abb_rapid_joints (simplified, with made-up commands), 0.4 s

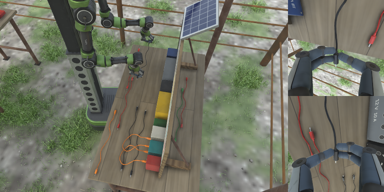R joints -7 -15 105 14 -111 20, 365 -158 941, 29 5 -95, 93 -23 28, 6, tips 0 -13 127, 12 9 130, -12 11 131. L joints 2 -2 94 -10 -111 -15, 460 250 942, 32 2 -95, -92 22 -31, 6, tips 0 13 127, 12 -9 130, -12 -11 130. Torso joints 838. Base. Camera 401 -1236 2248, 1 56 -83, 100 0 0
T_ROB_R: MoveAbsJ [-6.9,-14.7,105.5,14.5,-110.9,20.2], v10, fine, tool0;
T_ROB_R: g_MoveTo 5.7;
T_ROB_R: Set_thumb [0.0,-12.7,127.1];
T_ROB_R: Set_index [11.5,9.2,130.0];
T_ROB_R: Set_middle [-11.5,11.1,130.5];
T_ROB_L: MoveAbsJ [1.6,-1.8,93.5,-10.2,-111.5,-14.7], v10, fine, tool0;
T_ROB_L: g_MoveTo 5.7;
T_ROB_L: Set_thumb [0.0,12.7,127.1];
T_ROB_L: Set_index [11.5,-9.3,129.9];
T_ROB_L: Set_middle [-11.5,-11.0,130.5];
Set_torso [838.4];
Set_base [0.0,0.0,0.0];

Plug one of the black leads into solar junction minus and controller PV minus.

T_ROB_R: MoveAbsJ [-6.6,-14.6,105.2,14.5,-110.9,19.8], v300, fine, tool0;
T_ROB_R: g_MoveTo 0.0;
T_ROB_R: Set_thumb [0.0,-5.5,123.2];
T_ROB_R: Set_index [11.5,3.0,126.6];
T_ROB_R: Set_middle [-11.5,2.9,126.5];
T_ROB_L: MoveAbsJ [1.4,-1.7,93.3,-10.2,-111.5,-14.5], v300, fine, tool0;
T_ROB_L: g_MoveTo 0.0;
T_ROB_L: Set_thumb [0.0,5.7,123.6];
T_ROB_L: Set_index [11.5,-2.1,126.1];
T_ROB_L: Set_middle [-11.5,-3.6,126.6];
Set_base [-15.4,37.5,6.0];
